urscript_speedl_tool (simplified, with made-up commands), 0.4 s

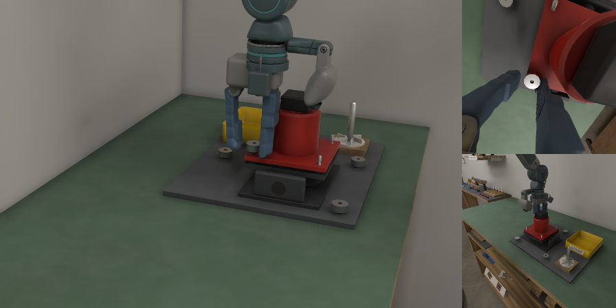R 65 398 1068, 0 100 0, 95 0 -31, 35. Camera 488, 1 36 93, 100 -4 0

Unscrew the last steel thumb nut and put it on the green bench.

speedl(in_tool([-0.019, -0.025, 0.000, 0.01, 0.00, 1.90]), a=5)
rq_move(156)
